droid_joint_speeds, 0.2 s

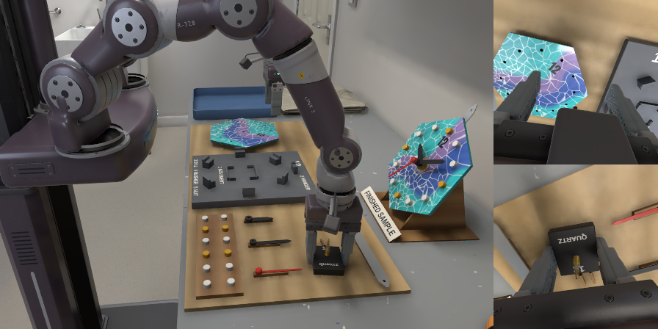R joints 16 49 18 84 -1 29 -96, 487 -313 28, 0 -1 -100, -99 17 0, 55. L joints 7 34 10 99 0 37 -7, 475 239 141, 0 0 -100, 0 -100 0, 94. Torso joints 716. Base. Camera 262 -889 530, 11 88 -46, 99 -12 0

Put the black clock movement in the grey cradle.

[-0.01, -0.16, -0.01, 0.10, 0.00, 0.07, 0.01, 0.52, 0.00, 0.00, 0.00, 0.00, 0.00, 0.00, 0.00, 0.00, 0.000, 0.000, 0.000, 0.00]
